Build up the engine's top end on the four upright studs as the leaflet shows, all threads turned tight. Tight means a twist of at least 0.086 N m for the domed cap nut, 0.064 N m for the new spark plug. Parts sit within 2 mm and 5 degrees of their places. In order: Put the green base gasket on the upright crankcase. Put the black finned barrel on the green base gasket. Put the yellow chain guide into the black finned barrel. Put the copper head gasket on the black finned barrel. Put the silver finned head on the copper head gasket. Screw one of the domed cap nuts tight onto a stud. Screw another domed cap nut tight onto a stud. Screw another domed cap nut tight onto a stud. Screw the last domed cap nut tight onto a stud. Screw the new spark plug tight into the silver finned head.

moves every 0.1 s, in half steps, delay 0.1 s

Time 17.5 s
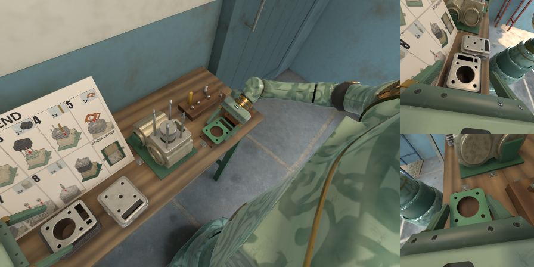C556 R542670368440557444432500573085e632607365 L438654275557557559571500430110e458604196

R489402490
R485392486
R480388482
R474390476
R467394473498498501500
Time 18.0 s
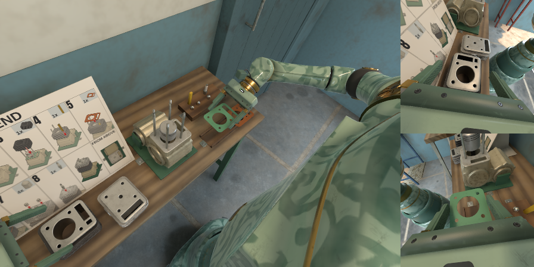C556 R539645365440557444432500573085e638596370 L438654275557557559571500430110e458604196

R462396467
R457400463
R450408455
R441420449500498500500
R437442445
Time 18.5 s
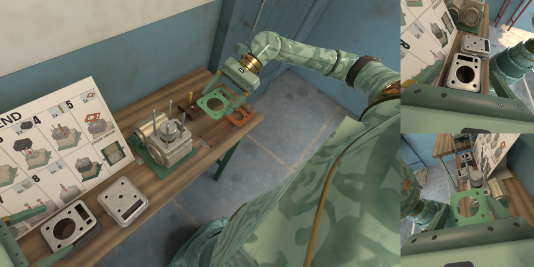C556 R528618355441557444431500572085e633592375 L438654275557557559571500430110e458604196

R436462443498498501500
R447484450499498503500
R459498462
R478504478
R490504492
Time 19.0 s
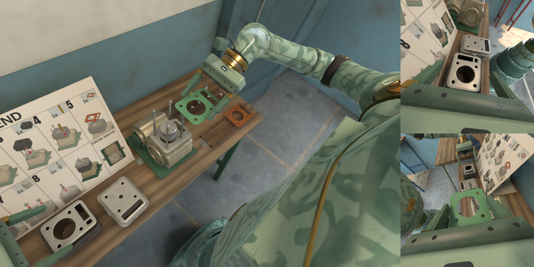C556 R514610342442557442430500571085e616597377 L438654275557557559571500430110e458604196

hold
hold
hold
hold
hold
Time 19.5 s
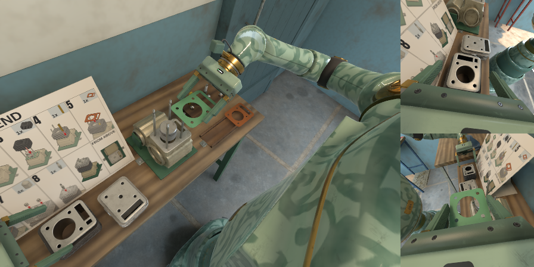C556 R512611341441557442430500571085e615598377 L438654275557557559571500430110e458604196

R490500499
R478502499
R461502498
R450504498
R448504499
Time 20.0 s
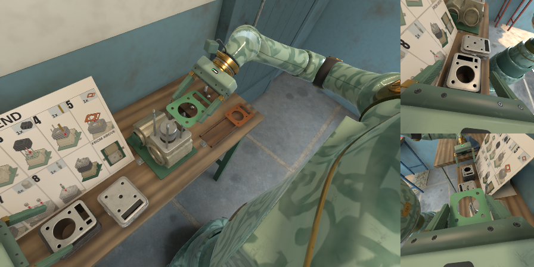C556 R508611341441557442430500571085e610599377 L438654275557557559571500430110e458604196

R452506498
R468506498
R484504500
hold
R500500500
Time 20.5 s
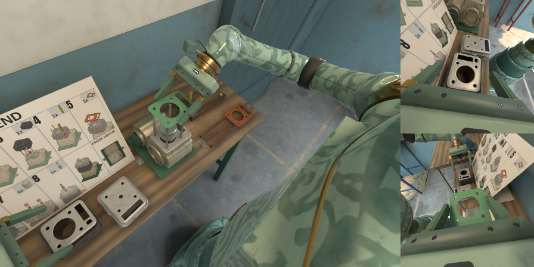C556 R497613341441557442430500571085e600600377 L438654275557557559571500430110e458604196

hold
hold
hold
R501502497
R501506497
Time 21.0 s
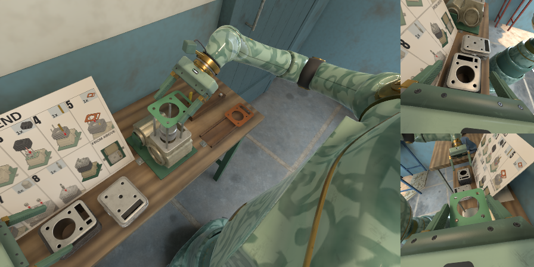C556 R497613341441557442430500571085e600600377 L438654275557557559571500430110e458604196

R500510500
R500510500
R500508500
R502506499
R502504499
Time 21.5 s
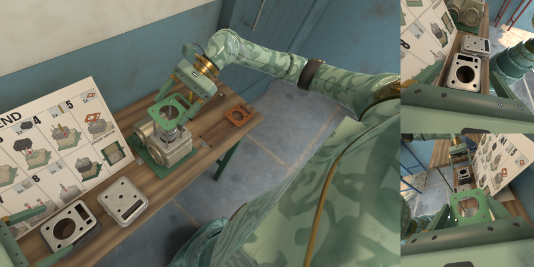C556 R497615341441557442430500571085e600601376 L438654275557557559571500430110e458604196

hold
hold
R500500500
hold
hold
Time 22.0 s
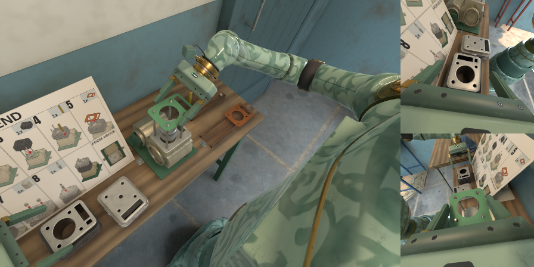C556 R497616341441557442430500571085e600601376 L438654275557557559571500430110e458604196

hold
R502500499
R502502499
R501504502
R501504502
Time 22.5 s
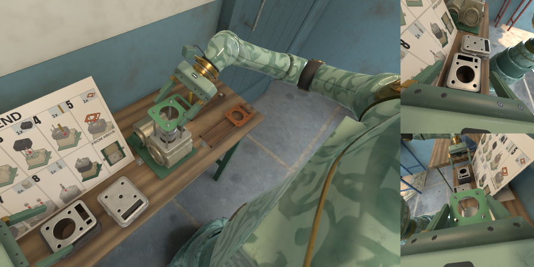C556 R497616341441557442430500571085e600602376 L438654275557557559571500430110e458604196

R500504500
hold
hold
hold
hold
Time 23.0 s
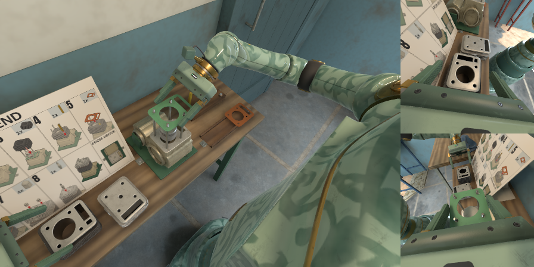C556 R497617341441557442430500571085e600602376 L438654275557557559571500430110e458604196

hold
R501504497
R502504499
R500500500
hold
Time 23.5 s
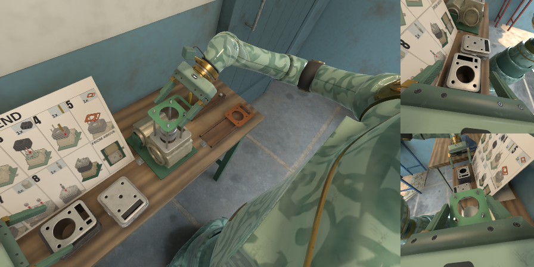C556 R497617341441557442430500571085e601602376 L438654275557557559571500430110e458604196

hold
hold
hold
hold
R502498499
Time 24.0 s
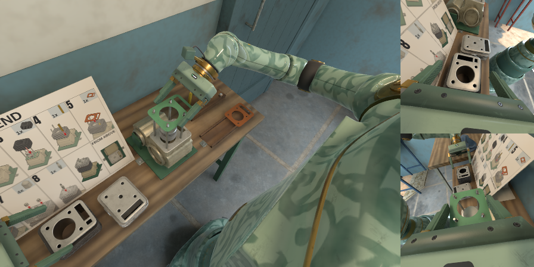C556 R497617341441557442430500571085e600602376 L438654275557557559571500430110e458604196

R502496499
R502494499
R502494499
hold
R500498500
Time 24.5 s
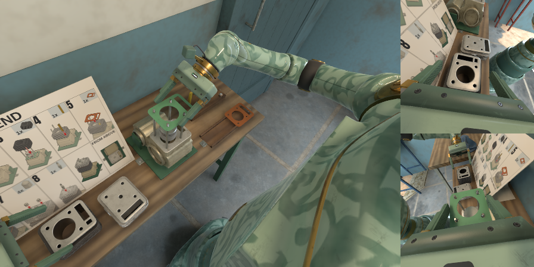C556 R497616341441557442430500571085e601601376 L438654275557557559571500430110e458604196

hold
R500498500
hold
hold
hold
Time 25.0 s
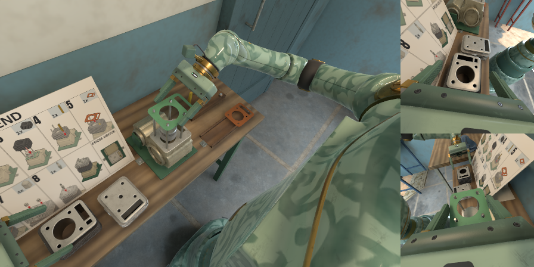C556 R497616341441557442430500571085e600601376 L438654275557557559571500430110e458604196

hold
hold
R503500498
hold
hold
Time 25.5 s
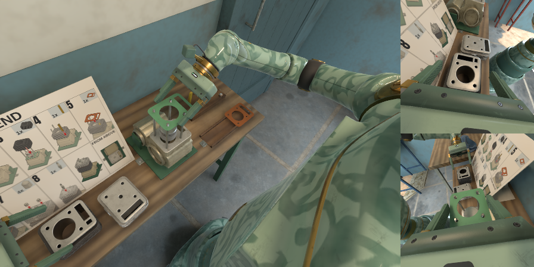C556 R497616341441557442430500571085e601601376 L438654275557557559571500430110e458604196

hold
hold
R501502497
R501504497500502500500
R500504500
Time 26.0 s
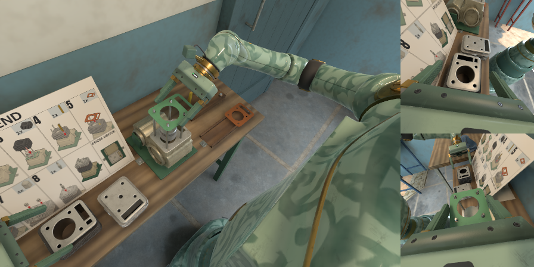C556 R498616341441557442430500571085e601601376 L438654275557557559571500430110e458604196

R500504500
hold
hold
hold
R501502497
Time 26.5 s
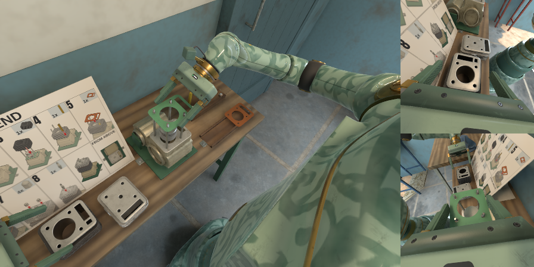C556 R497617341441557443430500572085e601602376 L438654275557557559571500430110e458604196

hold
R500500500
R501500497
hold
hold
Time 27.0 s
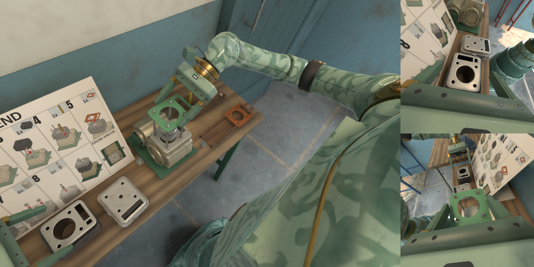C556 R497617341441557443431500572085e601602376 L438654275557557559571500430110e458604196

R502500499
hold
hold
hold
R501500497
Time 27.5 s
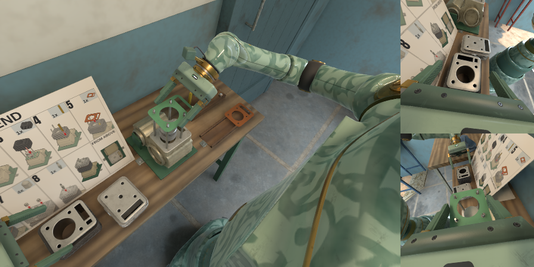C556 R497617341441557443430500572085e601602376 L438654275557557559571500430110e458604196

R501498497
R501496497
R501494497
hold
R503496498
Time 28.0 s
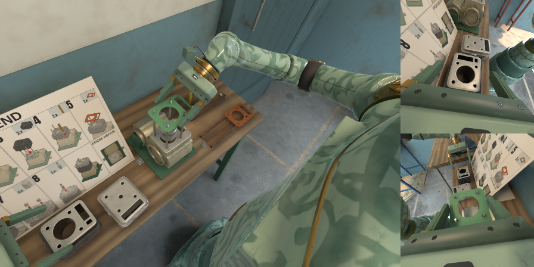C556 R497616341441557443430500572085e601602376 L438654275557557559571500430110e458604196

hold
hold
hold
hold
hold
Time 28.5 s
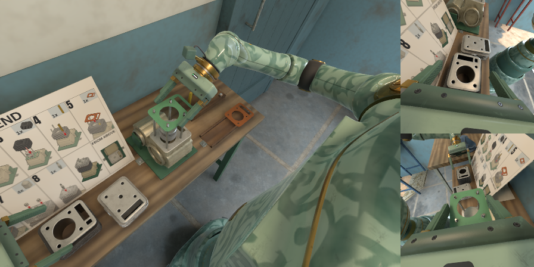C556 R497616341441557443430499572085e601602376 L438654275557557559571500430110e458604196

R502500499
R502502499
hold
R502502499
R502502499
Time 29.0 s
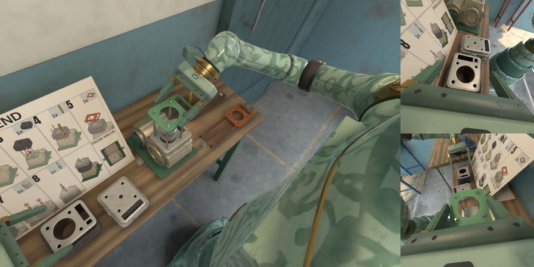C556 R497616341441557443430500572085e601602376 L438654275557557559571500430110e458604196

hold
hold
hold
R502502499
hold
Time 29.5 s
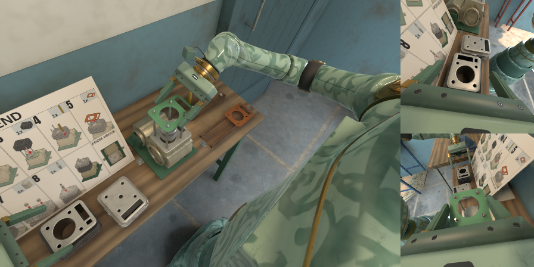C556 R497617341441557443430500572085e601602376 L438654275557557559571500430110e458604196

R502498499
R502500499
hold
hold
hold
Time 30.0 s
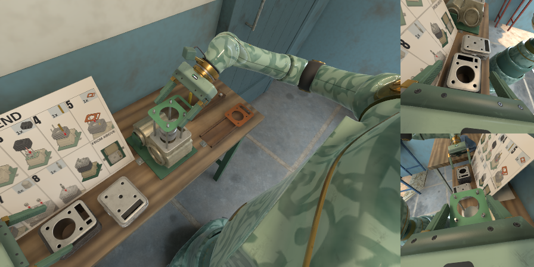C556 R497617341441557443430500572085e601602376 L438654275557557559571500430110e458604196

hold
R503500501
R503498501
R503496501
R502494499
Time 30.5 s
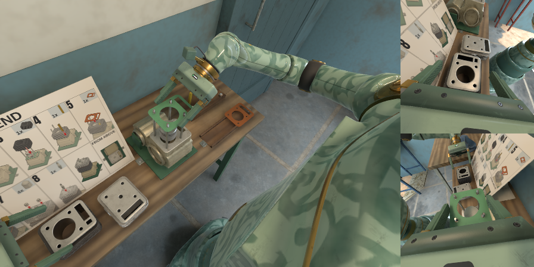C556 R498617341441557443430500572085e601602376 L438654275557557559571500430110e458604196

R502494499
hold
hold
hold
hold
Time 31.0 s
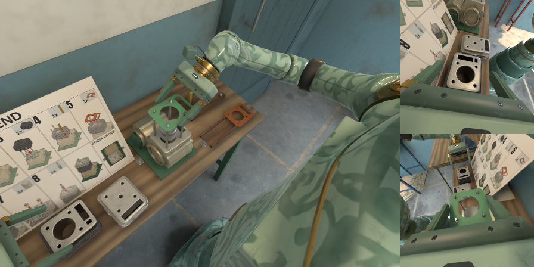C556 R498616341441557443430500572085e601602376 L438654275557557559571500430110e458604196

hold
hold
hold
R500500500
R500502500
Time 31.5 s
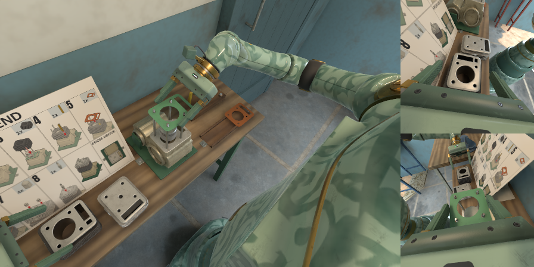C556 R498616341441557443430500572085e601602376 L438654275557557559571500430110e458604196

R500502500
R500502500
R500502500
hold
hold
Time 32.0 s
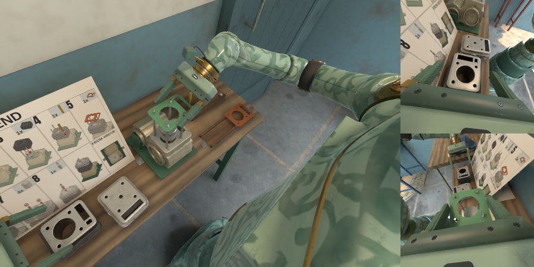C556 R497617341441557443430500572085e601602376 L438654275557557559571500430110e458604196

hold
R503500501
R503502501
R501502502
R501504502
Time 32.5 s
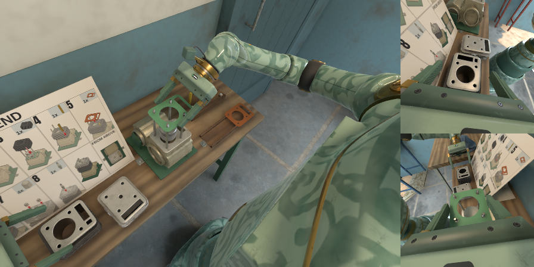C556 R497617341441557443430500572085e601602376 L438654275557557559571500430110e458604196

R501500502
hold
hold
hold
hold
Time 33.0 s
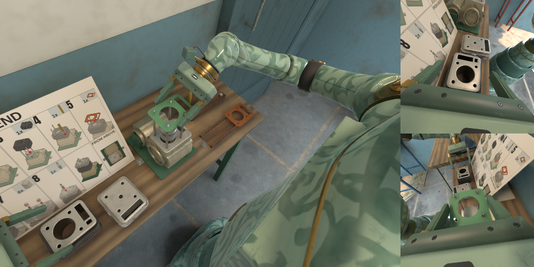C556 R497617341441557443430500572085e601602376 L438654275557557559571500430110e458604196

hold
R501498502
R501496502
R501494502
R501494502
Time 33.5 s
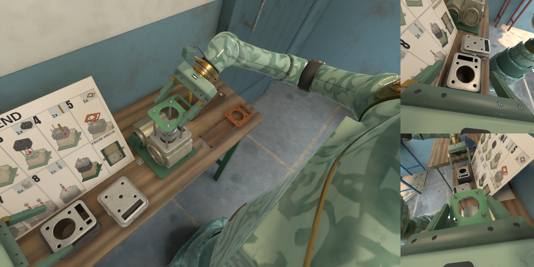C556 R497617341441557443430500572085e601602376 L438654275557557559571500430110e458604196

R503494501
hold
hold
hold
hold
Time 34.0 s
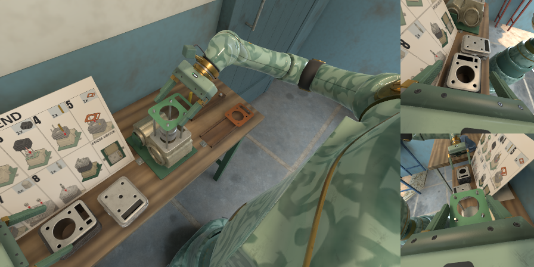C556 R497616341441557443430500572085e601601376 L438654275557557559571500430110e458604196

hold
hold
R500500500
R500502500500498500500
R499504498
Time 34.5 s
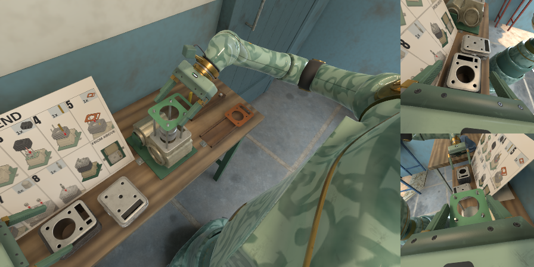C556 R497616341441557443430500572085e601601376 L438654275557557559571500430110e458604196

R501504497
R501504497
hold
hold
hold
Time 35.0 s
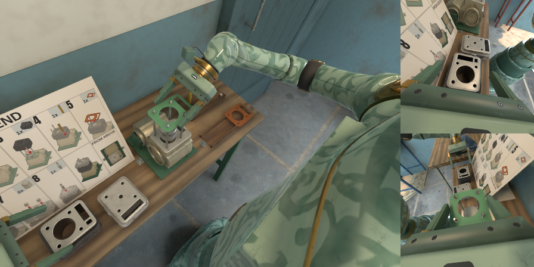C556 R497617341441557442430500571085e600602376 L438654275557557559571500430110e458604196

R502500499
hold
R503500501
R501500502
R501502502
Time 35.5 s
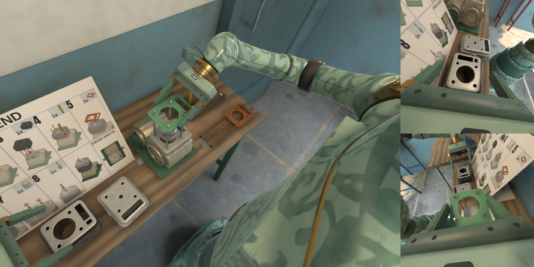C556 R497617341441557442430500571085e601602376 L438654275557557559571500430110e458604196

R500506500
R500506500
hold
hold
R500508500 L503510501
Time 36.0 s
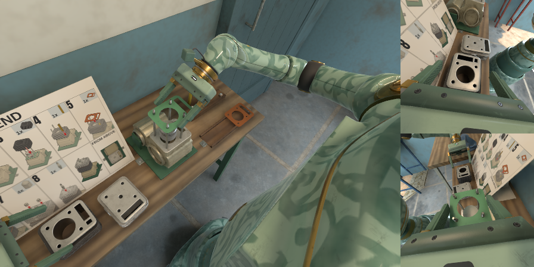C556 R497618341441557442430500571085e601602376 L438654275557557559571500430110e458604196

R500520500 L507524503
R500536500 L510544508498500501500
R502550499 L512558512
R503560501 L514560512
R501558502 L512554509
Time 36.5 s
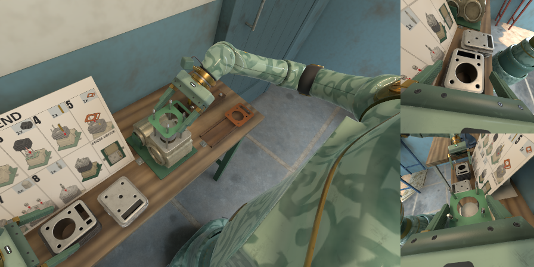C556 R497625341441557442430500571085e601605374 L439662277557558558571500430110e459607200

R500558500 L509536507
R500556500 L505518504
R500548500 L501506502
R502536499 L500502500500500500481
R503522501
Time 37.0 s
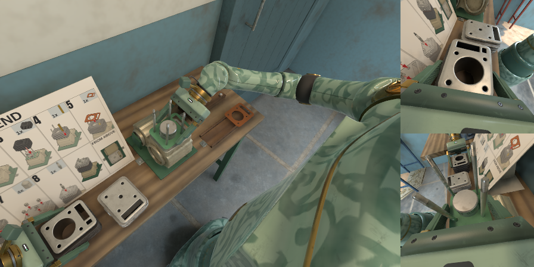C556 R497640341441557442430500571085e602610370 L441671278557558558571500430110e461611203

R500512500
hold
R500500500
hold
hold
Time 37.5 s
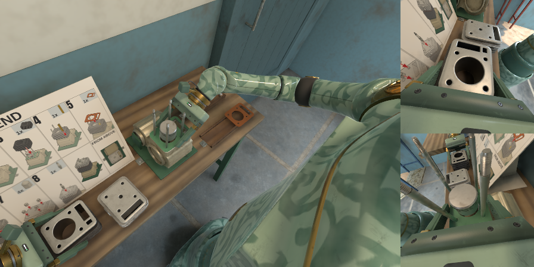C556 R497644341441557442430500571085e602611369 L441671278557558558571500430100e461611204

R502500499501500502510 L500496500
R502500499501500502516 L500490500
L504474502
R501496502500500500503 L508452505
R505492504 L519428508
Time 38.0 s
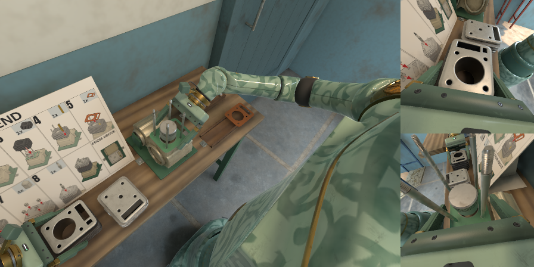C556 R497644341441556442430499571101e602611369 L441670278557558558571499430100e461611202

R512486509 L532410511
R523472519 L546404519e505484465
R534456533500502500460 L559406525e507490473
R542448552500500500460 L571414532e507494480
R546450568500500500460 L578422537e504498491
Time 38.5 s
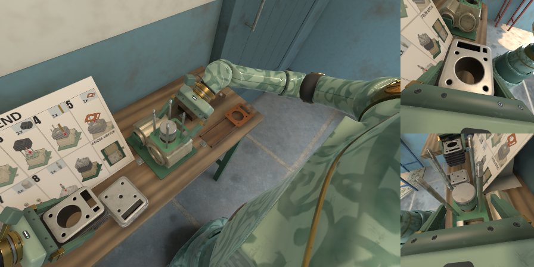C556 R501638346441557443430499572095e606608372 L451650283557559558571499430100e461606193

R541464588500500500473 L584430539502502499500e504504500
R536484600 L588436543e503510510
R529504604500500500500 L589440544503502498500e502516520
R525518604502500499500 L589444547
R522528603503500498500 L590450549
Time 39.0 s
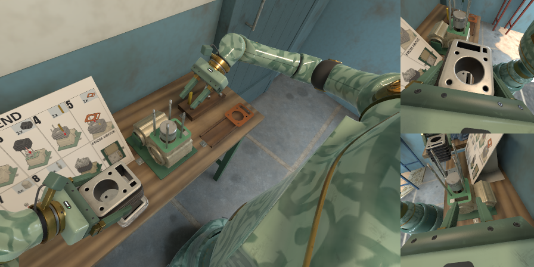C556 R511631368441556442430500572040e613599377 L473633294557559557571499430100e462608194

R521536602 L592452552
R520542593502500496500 L592454552502504499500
R516544581504500495500 L591458555e507536578
R512540567 L588462557e513536583
R510534552505502497500 L582466556503502498500e514530582
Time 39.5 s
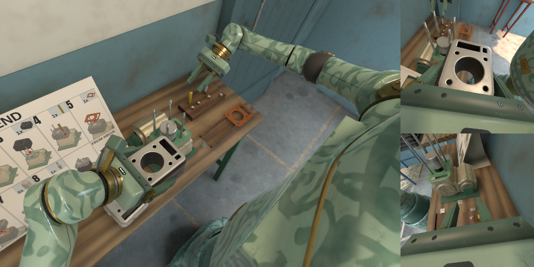C556 R516641394442558443430500571040e603596379 L496623308558559556570499429100e463615209

R508524533 L566472544e512520570
R506514518 L550478533e510514555
R503506505 L528486520e505506532
R501500502 L512490509
L504494502
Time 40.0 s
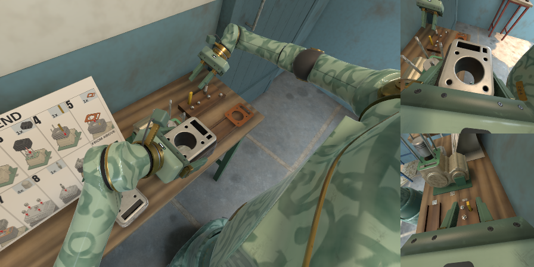C556 R518646402442560445431499572040e596595379 L512619318559558556570499428100e465620226

hold
hold
hold
hold
hold
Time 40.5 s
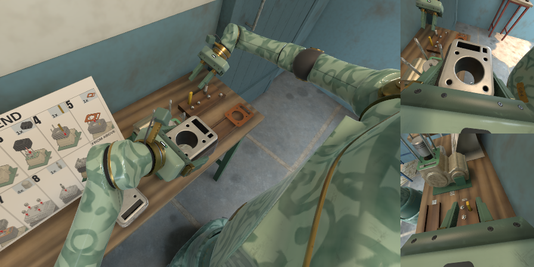C556 R518646402442560445431499572040e596595379 L512619319559558556569499428100e466620226

L501492497
L501492497502500499500
hold
L501494497
hold
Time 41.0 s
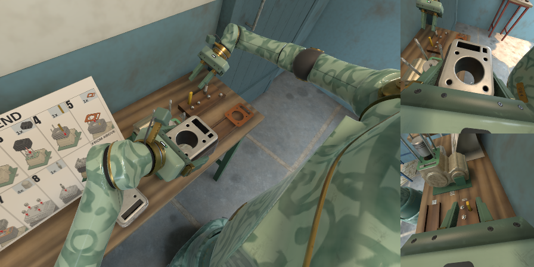C556 R518646402442560445431499572040e596595379 L512619319559558556569499428100e466620226

hold
L501484497
L501472497
L498454501
L497442507
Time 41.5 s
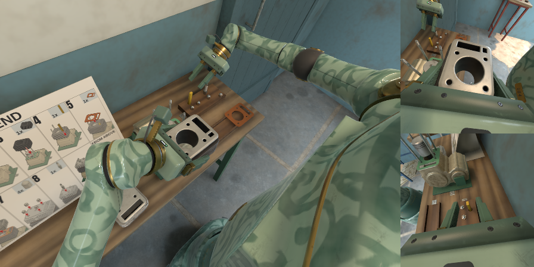C556 R518646402442560445431499572040e596595379 L512616319559558556569499428100e465619227

L491446520
L484460535
L475476552503500498500
L470488562
L469492565e502488550
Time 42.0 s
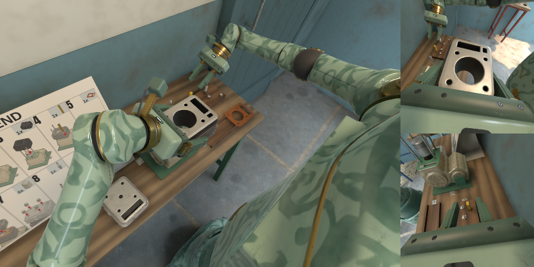C556 R518646402442560445431499572040e596595379 L509607327559558556569499428100e461614238

L468492563e505488551
L474494553e503488540
L479496543
R501498497 L487498524
L493496511
